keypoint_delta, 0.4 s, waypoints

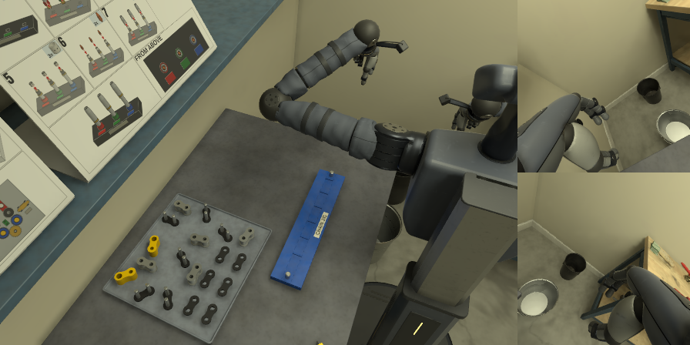R 645 891 1001, 0 100 0, 36 0 93, 48, tips 15 16 124, 24 78 125, 6 78 125, -10 40 66, -21 39 60. L 352 768 1134, 0 100 0, -39 0 -92, 47, tips 15 -16 124, 24 -78 125, 6 -78 125, -10 -40 66, -21 -39 59. Base. Camera 1056, 1 74 68, 100 -1 0

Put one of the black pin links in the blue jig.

R499499499497500495501500503t500500500i500500500m500499501r500501500l500500500 L499499497498500498501500506t500500500i500500500m500500500r500500500l500500500 B448500498
